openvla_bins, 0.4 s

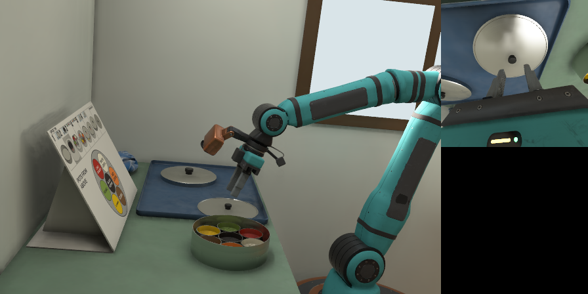R 36 121 1401, -45 88 12, 21 24 -95, 40. Camera 511, 10 -97 -24

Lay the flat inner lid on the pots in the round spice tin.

127 129 129 128 128 128 92
